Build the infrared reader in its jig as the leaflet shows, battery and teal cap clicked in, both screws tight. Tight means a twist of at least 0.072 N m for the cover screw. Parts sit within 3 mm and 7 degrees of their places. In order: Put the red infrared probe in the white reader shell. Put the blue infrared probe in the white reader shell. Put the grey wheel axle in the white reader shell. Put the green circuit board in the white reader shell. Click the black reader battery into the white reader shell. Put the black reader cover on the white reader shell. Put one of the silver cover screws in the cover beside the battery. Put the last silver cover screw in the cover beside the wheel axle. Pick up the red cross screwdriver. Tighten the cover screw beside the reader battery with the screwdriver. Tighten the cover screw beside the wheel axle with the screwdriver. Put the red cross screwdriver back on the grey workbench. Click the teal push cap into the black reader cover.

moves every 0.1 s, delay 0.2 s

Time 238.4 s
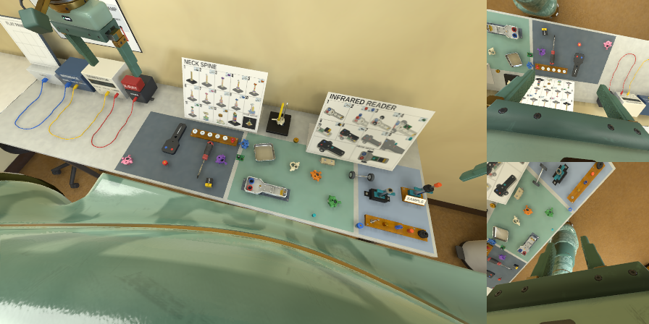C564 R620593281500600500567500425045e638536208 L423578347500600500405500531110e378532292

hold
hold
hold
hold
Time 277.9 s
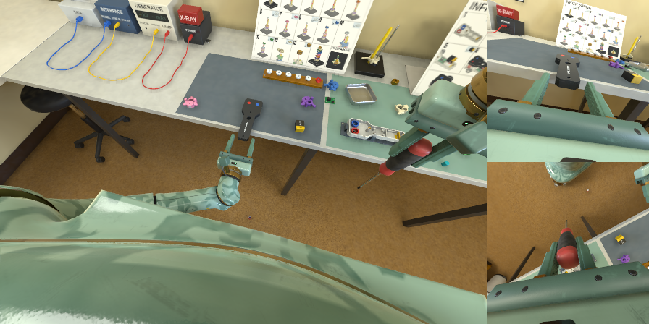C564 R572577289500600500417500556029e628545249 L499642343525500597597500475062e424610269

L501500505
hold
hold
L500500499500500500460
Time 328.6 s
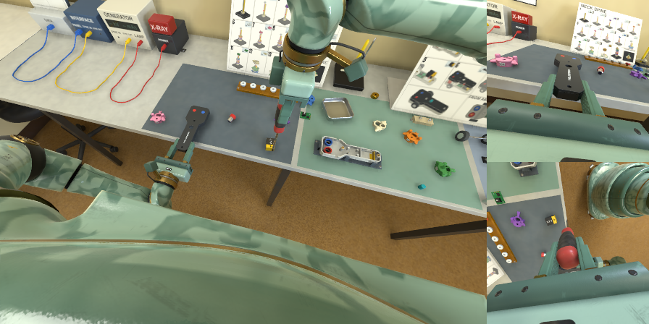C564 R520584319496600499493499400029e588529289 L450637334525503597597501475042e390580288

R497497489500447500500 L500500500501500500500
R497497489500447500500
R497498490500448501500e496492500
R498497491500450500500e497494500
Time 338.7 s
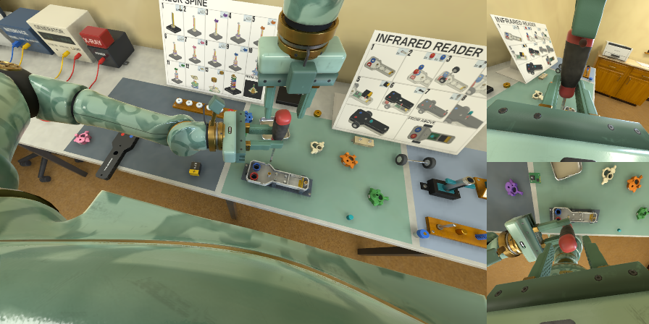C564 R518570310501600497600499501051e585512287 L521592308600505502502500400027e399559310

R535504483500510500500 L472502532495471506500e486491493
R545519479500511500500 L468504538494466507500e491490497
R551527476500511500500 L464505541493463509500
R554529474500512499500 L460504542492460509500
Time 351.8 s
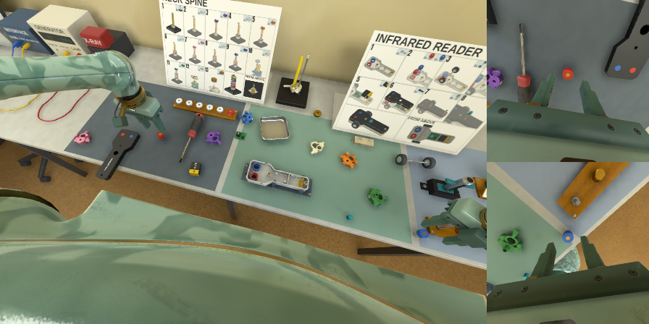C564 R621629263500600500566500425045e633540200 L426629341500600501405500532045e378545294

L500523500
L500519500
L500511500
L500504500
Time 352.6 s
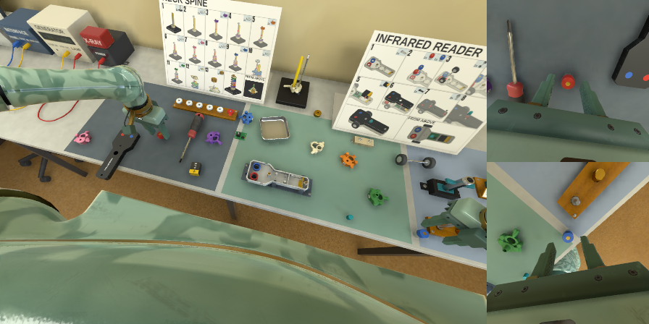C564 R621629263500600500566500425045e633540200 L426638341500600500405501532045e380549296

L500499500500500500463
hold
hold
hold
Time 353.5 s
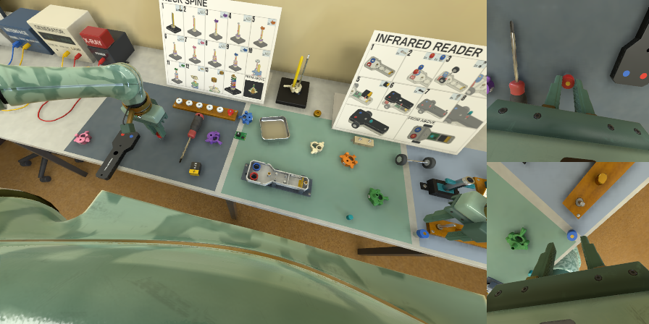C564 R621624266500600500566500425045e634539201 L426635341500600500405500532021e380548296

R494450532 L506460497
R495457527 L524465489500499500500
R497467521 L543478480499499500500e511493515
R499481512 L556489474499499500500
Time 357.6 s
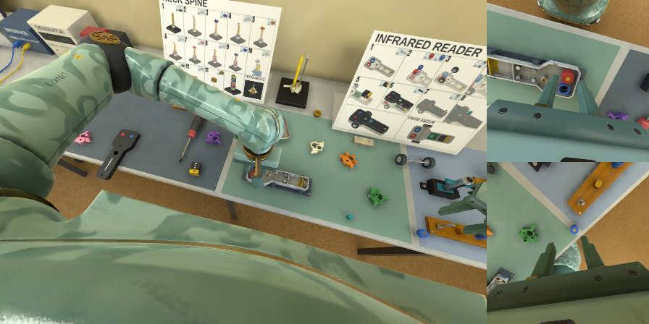C564 R621617266500600500566500425045e633538199 L507630303500600499403500525034e440556323

R499517499 L468456519
L457455524
R499500500 L453455526
L454457526
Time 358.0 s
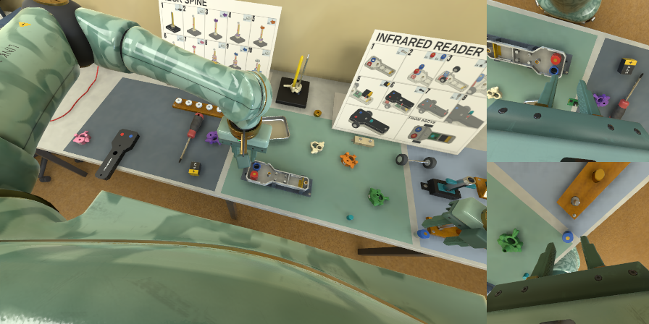C564 R621629263500600500566500425045e633540199 L497613309500600500403501526034e430544325

L461463522
R500499500 L469470517
L482484510
L494494504
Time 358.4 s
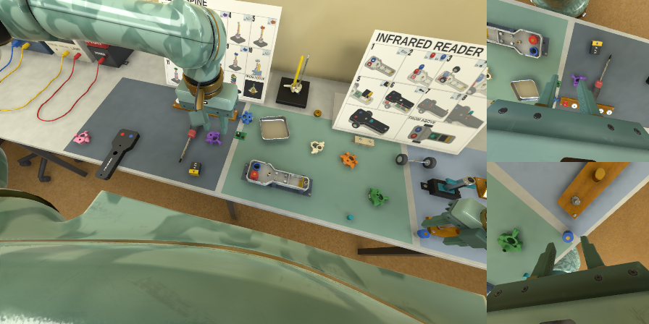C564 R621629263500600500566500425045e633540200 L480596319501600500403501525034e409532319

hold
L500500500
hold
hold
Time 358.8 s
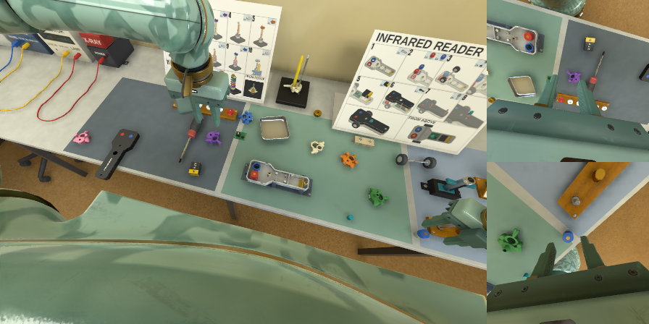C564 R621629263500600500566500425045e633540199 L477594321500600499403500526034e405530317

hold
L499499500
hold
L499500499
hold
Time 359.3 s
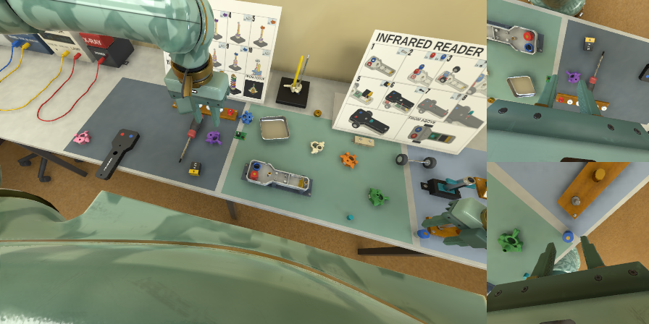C564 R621629263500600500566500425045e633540199 L477594321500600499403500526034e405530317

hold
R500508500
R500517500
R500521499
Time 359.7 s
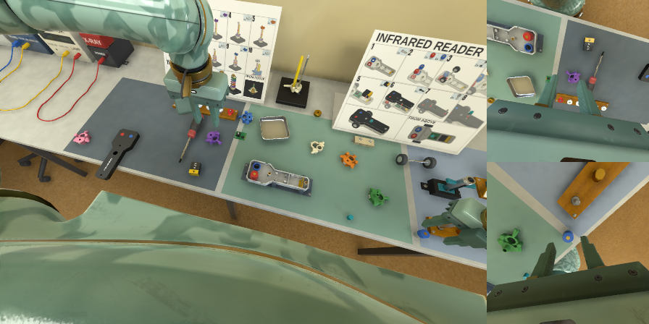C564 R621629263500600500566500425045e633540199 L477594320500600499403500526034e405530317

R500518499
R500511499
hold
hold
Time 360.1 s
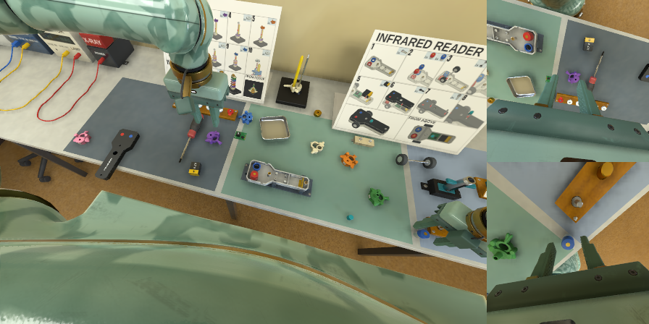C564 R621636263500600500566500425045e634540204 L477594320500600499403500526034e405530317

hold
R500499500500500500460
R500500500500500500460
R500500500500500500473
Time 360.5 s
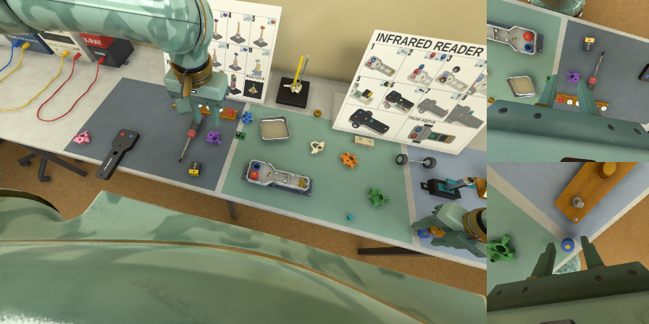C564 R621637263500600500566500425042e634541204 L477594320500600499403500526034e405530317

hold
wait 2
R500494500 L489499503
R500487500 L477499506501499500500
R499481500 L466499508
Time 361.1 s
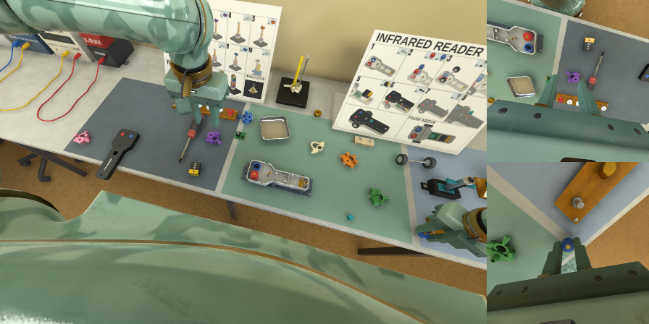C564 R621637263500600500566500425021e634541204 L476594321500600499403500526034e405530317

R499476500 L461499508
R498466500500497500500 L466500507500501500500
R493459503500495500500 L475500506
R474466511499493500500 L486499504
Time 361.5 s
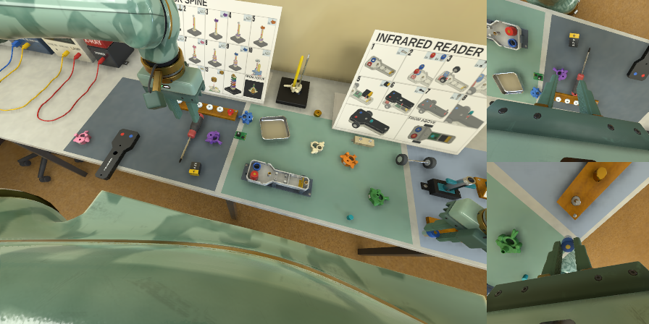C564 R621628263500600500567500425021e634540200 L462594324500600500403500525034e393531310

R453480521499491500500
R441491527500491500500 L499500501
R439496527500492500500e506499560
R438498526500492501500e501497568
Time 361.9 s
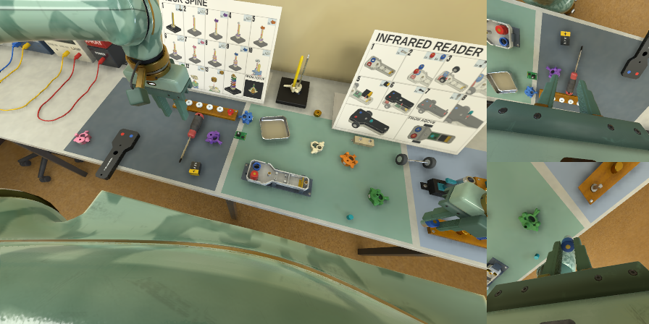C564 R608616269501600500574499433021e634539203 L457594325500600500403500526034e388532306

R438498527500491501500
R438499527500491501500
R437499527500492501500
R437499527501492501500
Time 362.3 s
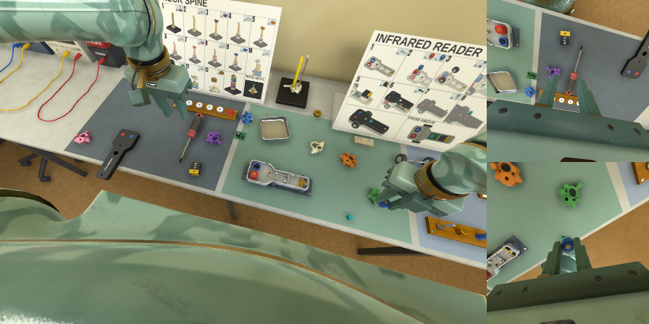C564 R582616280501600499582499443021e634539230 L457594326500600500403500526034e388532306

R437499527501492501500
R438498527501492501500
R437498527500492501500
R437499527500492501500
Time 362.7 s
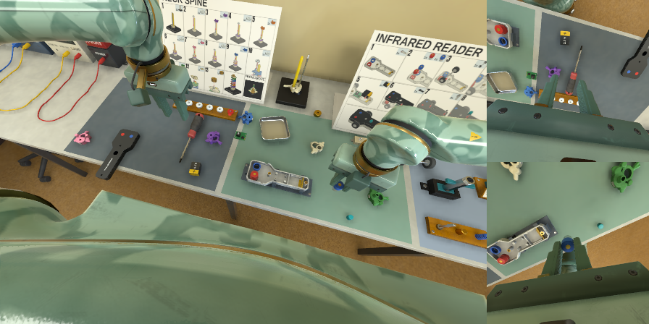C564 R556615291501600500588499452021e622541260 L457594325500600500403500526034e388532306

R436499528501491501500
R437498528501491501500
R439500527501492501500
R446511523501493501500
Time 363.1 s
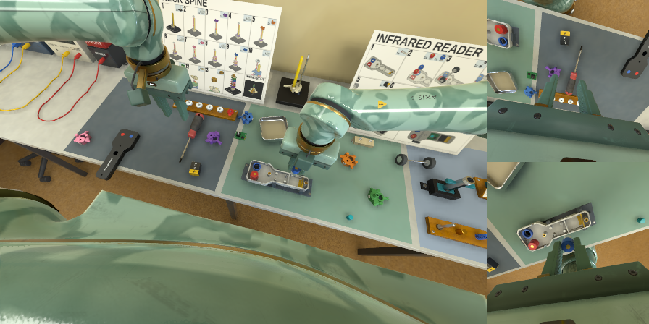C564 R530615302501600500593499464021e601543282 L457594325500600500403500525034e388532306

R457523518501494501500
R476529511501496501500
R492527504
R499517501501499501500
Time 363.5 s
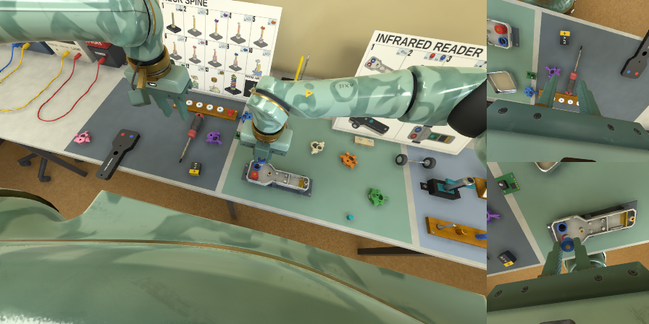C564 R510621310501600500596499473021e579546292 L457594325500600500403500525034e388532306

R500506500
hold
hold
R501507504
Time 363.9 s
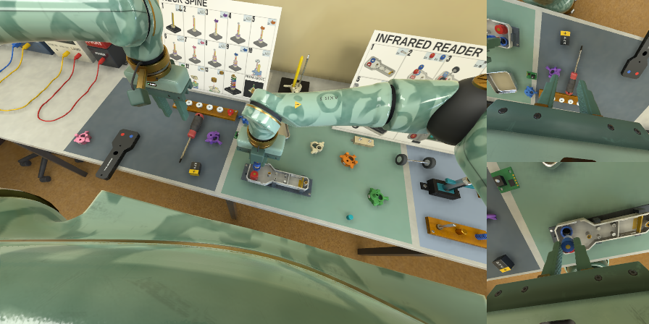C564 R509627311500600500597500474021e576551292 L457594325500600500403500526034e388532306

R501513507499500500500
R500515505
R499513502
R500513500
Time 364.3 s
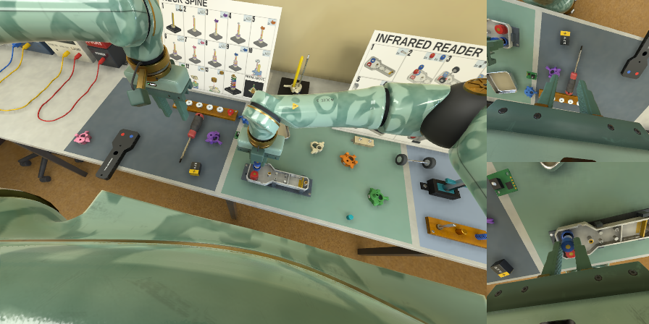C564 R509630313500600499597500474021e575553292 L457594325500600500403500525034e388532306

R500512499
R500507500
R500502499
hold
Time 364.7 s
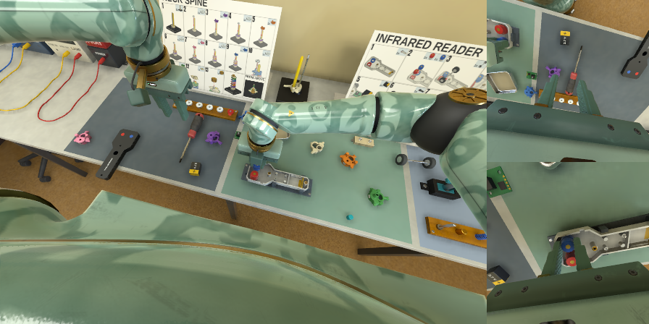C564 R509635313500600499597500474021e574556291 L457594325500600500403500526034e388532306

hold
R500502499500500500513
hold
hold
hold
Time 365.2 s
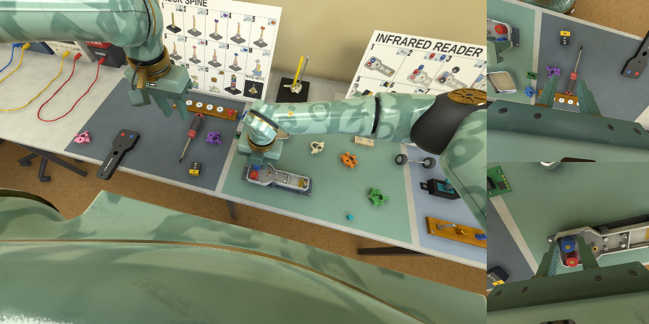C564 R509636313500600500597500474034e574556291 L457594325500600500403500525034e388532306

R500495500
R500489500e501496501
R500482500e504492501
R500477500e504488502
R507475500500507500540
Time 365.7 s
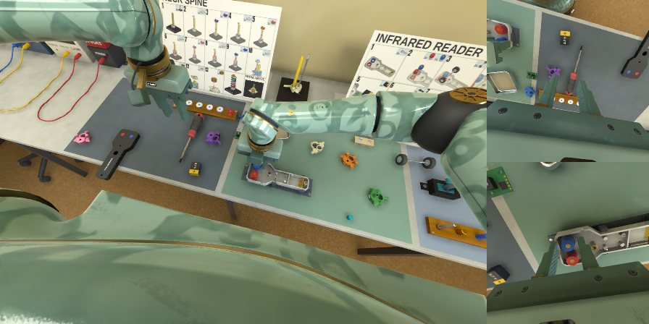C564 R509634313500600500597500474034e574555291 L457594325500600500403500526034e388532306

R520476501500520499540
R538480502500532499540
R555488502500539500540
R565494503500542500536
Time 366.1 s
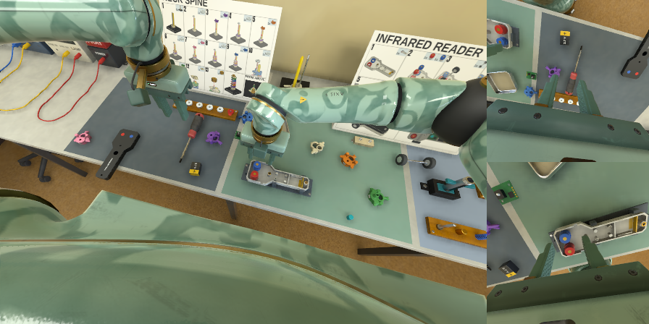C564 R513624313500600500593500462064e579550291 L457594325500600500403500525034e388532306

R568496503500542500500e552503469
R568495503500542499500e548503466
R568496502499542499500
R568496503499542499500
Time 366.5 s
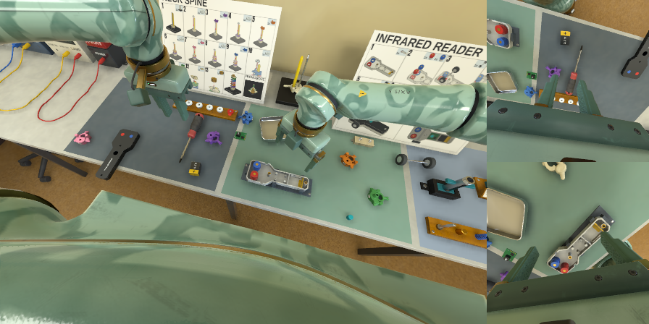C564 R538620315499600500555501417110e600550281 L457594325500600500403500526034e388532305

R568496504500542499500
R568496503500542499500
R568496503500542499500
R568495503500542499500
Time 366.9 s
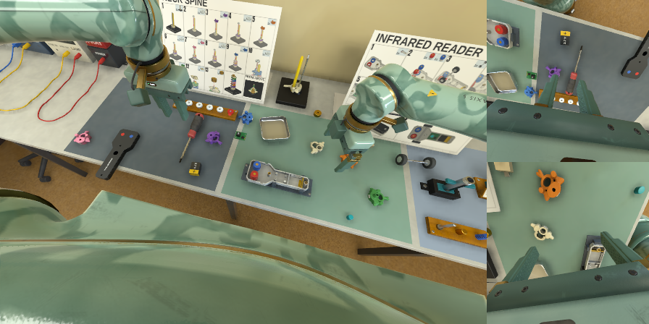C564 R566619317500600500497500400110e617549266 L457594325500600500403500526034e388532306

R567495503500542499500
R567495503500542499500
R568495504500542499500
R569495503500542499500
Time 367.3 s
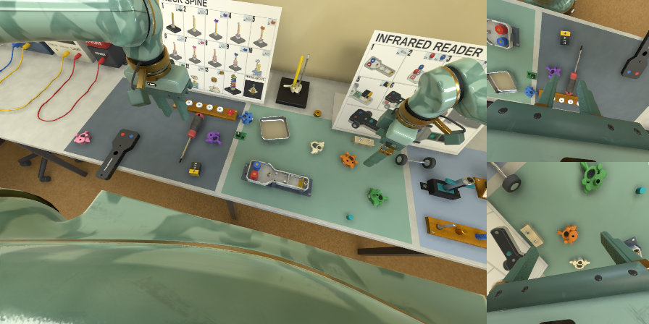C564 R595617318500600500439500420110e625548254 L457594325500600500403500526034e388532306

R568495503500542499500
R563502503501540499500
R554514503501537499500
R538524502500528499500
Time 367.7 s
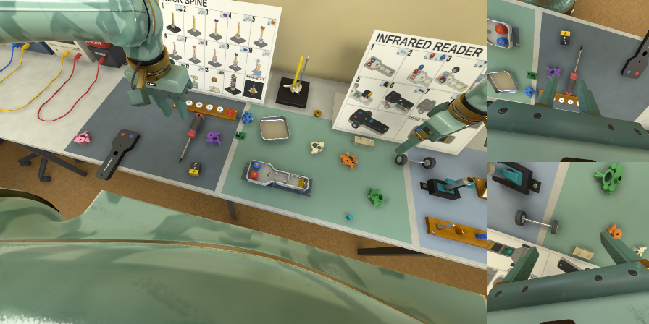C564 R624615320499600499404499471110e628548248 L457594325500600500403500526034e388532306

R517529502500516499500
R503524501500507498500
hold
R499502500
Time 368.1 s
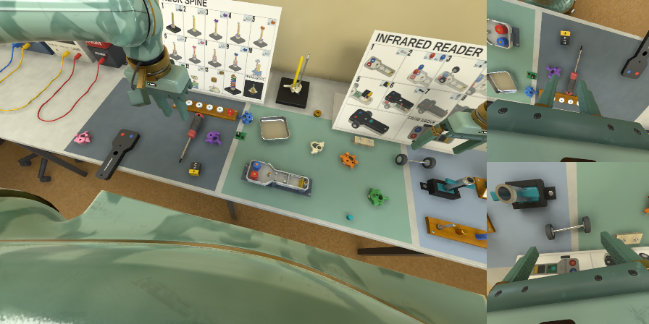C564 R640623320499600499401499512110e626552251 L457594325500600500403500525034e388532305

hold
hold
R498509498
R498518495501499501500
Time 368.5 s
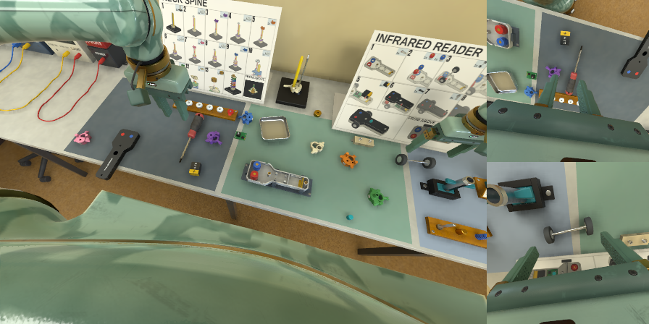C564 R640626320500600499401501514110e625554252 L457594325500600500403500526034e388532306

R498525495
R499525496
R498524498
R500519499
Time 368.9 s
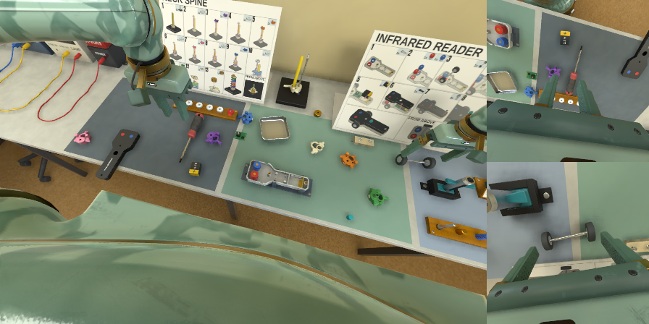C564 R640633319500600500401500513110e625557251 L457594325500600500403500526034e388532306

R500511500
hold
hold
R500499499500500499460
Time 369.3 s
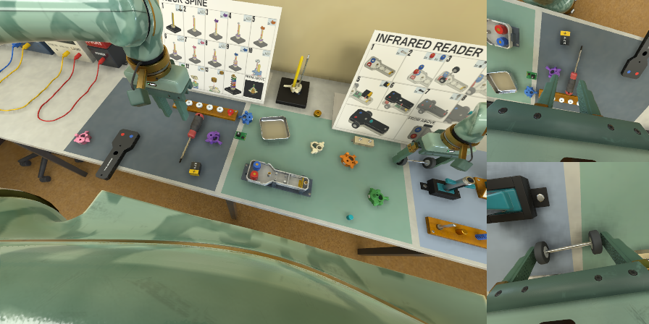C564 R639641319499600500401499513110e622561253 L457594325500600500403500526034e388532306

R500500500500500500460
R500500500500500500460
R500500500500500500490
R500500499500500500490
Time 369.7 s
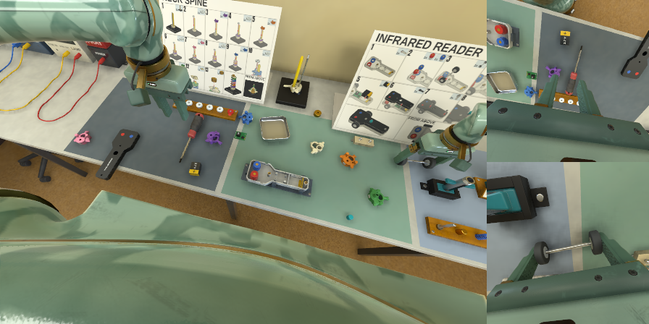C564 R639641319500600500401500513098e622561253 L457594325500600500403500526034e388532306

R500500499500500500490
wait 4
R500494500
R500487500
R500481500
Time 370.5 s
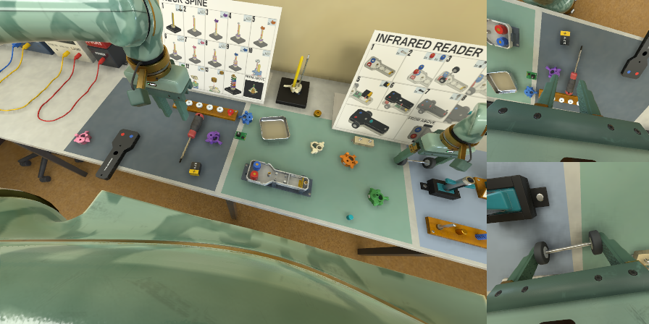C564 R639641319500600500401500513098e622561253 L457594325500600500403500526034e388532306

R499476500500499500500
R497465499500493500500
R491457499500487500500
R470466497500482501500
